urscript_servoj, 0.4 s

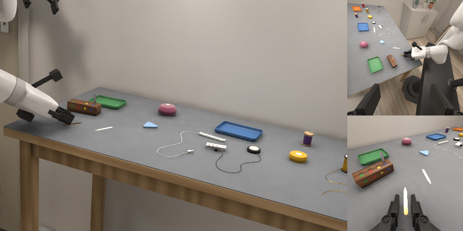R joints 68 29 4 156 60 -63 4, 375 -55 30, 84 16 -51, 18 -98 0, 22. L joints -4 -40 -12 142 43 84 -86, 353 240 297, 11 -77 -63, -93 -30 21, 89. Camera 134 -1385 522, 38 86 -33, 92 -37 10
servoj([1.1839, 0.4997, 0.0781, 2.7274, 1.0402, -1.1067, 0.0631]) # right
rq_move(192) # right
servoj([-0.0615, -0.6919, -0.2089, 2.4741, 0.7537, 1.4737, -1.5009]) # left
rq_move(0) # left

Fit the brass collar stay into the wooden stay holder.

servoj([1.1647, 0.5091, 0.0644, 2.7596, 0.9571, -1.1292, 0.0996]) # right
